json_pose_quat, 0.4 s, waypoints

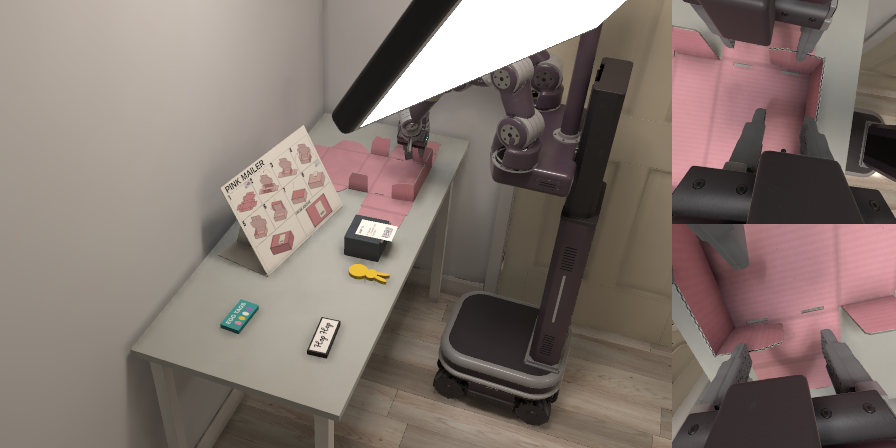R 468 -149 83, -1 0 -100, 100 2 -1, 79. L 429 -48 108, 3 -51 -86, -100 -2 -2, 40. Base. Camera -172 2062 1461, 31 -73 -61, -92 -39 0
{"right": {"position": [0.468, -0.149, 0.083], "rotation": [0.003, -0.701, -0.713, 0.003], "gripper": 0.079}, "left": {"position": [0.429, -0.048, 0.108], "rotation": [0.177, 0.688, -0.676, 0.195], "gripper": 0.040}, "base": [0.000, 0.000, 0.000]}

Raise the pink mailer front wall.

{"right": {"position": [0.463, -0.149, 0.073], "rotation": [-0.003, -0.701, -0.713, -0.002]}, "left": {"position": [0.378, -0.066, 0.082], "rotation": [0.180, 0.688, -0.677, 0.190]}}
